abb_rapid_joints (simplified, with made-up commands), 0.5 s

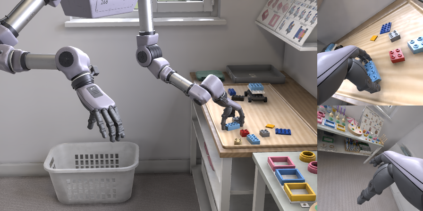R joints -24 51 126 27 -58 32, 397 -406 254, 0 0 -100, 100 0 0, 96, tips 15 -12 123, 26 105 124, 5 106 125, -16 106 122, -40 102 103. L joints -2 -1 72 -41 -60 84, 411 350 22, 0 0 -100, -40 -92 0, 75, tips 15 -2 124, 25 -92 126, 5 -92 125, -11 -40 66, -27 -38 60. Torso joints 735. Base. Camera 1211 -1199 732, -58 74 -34, 79 61 -1
T_ROB_R: MoveAbsJ [-23.6,50.7,125.8,26.6,-58.4,32.1], v10, fine, tool0;
T_ROB_R: g_MoveTo 96.0;
T_ROB_R: Set_thumb [15.0,-12.0,123.1];
T_ROB_R: Set_index [25.9,105.4,124.4];
T_ROB_R: Set_middle [5.0,106.3,125.3];
T_ROB_R: Set_ring [-16.1,106.2,121.7];
T_ROB_R: Set_little [-39.7,102.0,103.2];
T_ROB_L: MoveAbsJ [-1.6,-1.3,71.7,-41.1,-60.2,83.9], v10, fine, tool0;
T_ROB_L: g_MoveTo 75.0;
T_ROB_L: Set_thumb [14.7,-2.0,124.4];
T_ROB_L: Set_index [24.6,-91.8,125.6];
T_ROB_L: Set_middle [5.0,-92.1,125.4];
T_ROB_L: Set_ring [-11.3,-39.9,65.9];
T_ROB_L: Set_little [-27.1,-37.8,59.5];
Set_torso [735.4];
Set_base [0.0,0.0,0.0];

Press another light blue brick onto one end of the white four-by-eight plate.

T_ROB_L: g_MoveTo 57.2;
T_ROB_L: Set_thumb [14.7,-10.4,124.4];
T_ROB_L: Set_index [24.2,-83.3,125.6];
T_ROB_L: Set_middle [5.0,-81.5,125.4];
T_ROB_L: Set_ring [-11.4,-39.8,65.9];
T_ROB_L: Set_little [-27.4,-37.7,59.6];
Set_base [-0.1,0.2,0.0];
